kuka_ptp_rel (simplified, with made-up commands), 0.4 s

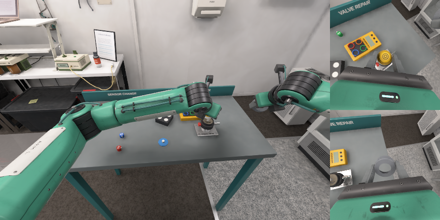R joints 86 73 -78 121 -124 79 -134, 599 -409 152, 63 -18 -75, -3 -98 21, 59. L joints 78 4 -77 96 47 -75 -130, 595 -196 114, 52 -43 -74, -64 -77 0, 43. Torso joints 559. Camera 140 -4 510, 77 -1 -64, -1 -100 0

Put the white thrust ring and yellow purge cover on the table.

R: PTP_REL {A1 -0.02, A2 0.04, A3 0.00, A4 -0.01, A5 0.01, A6 -0.05, A7 -0.02}
R: GRIP(48.6)
L: PTP_REL {A1 -1.95, A2 9.17, A3 0.03, A4 8.14, A5 0.33, A6 1.04, A7 -0.73}
L: GRIP(33.2)
